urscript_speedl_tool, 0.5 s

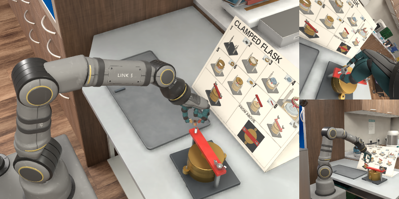R 128 882 778, -1 100 0, 100 1 -1, 19, tips 13 17 104, 12 60 105, 5 38 53. Base. Camera 1038, 0 72 70, 100 0 0

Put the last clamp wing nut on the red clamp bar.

speedl(in_tool([-0.003, 0.002, 0.009, 0.01, 0.01, -0.03]), a=5)
rq_move(242)
set_thumb([0.000, 0.000, 0.000])
set_index([0.000, 0.000, 0.000])
set_middle([0.000, 0.000, 0.000])
set_base([0.000, 0.000, 0.000])
